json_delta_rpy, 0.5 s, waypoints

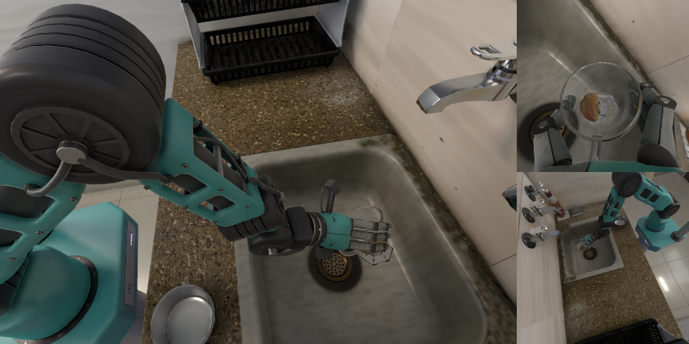R 647 -64 923, 88 -9 -47, 29 -69 67, 69, tips 0 -44 122, 19 40 123, 0 40 123, -19 38 123. Camera 414 -219 1416, 11 60 -79, 96 -27 -8

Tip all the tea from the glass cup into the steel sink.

{"arm": {"position": {"x": 0.2, "y": 0.2, "z": 0.4}, "rotation": {"roll": -33.7, "pitch": 8.9, "yaw": 16.8}, "grip": 0.52, "thumb": {"thumb_x": 0.0, "thumb_y": 20.2, "thumb_z": -1.0}, "index": {"index_x": 0.0, "index_y": -11.3, "index_z": -0.3}, "middle": {"middle_x": 0.0, "middle_y": -11.3, "middle_z": -0.3}, "ring": {"ring_x": 0.0, "ring_y": -10.2, "ring_z": -0.3}}}
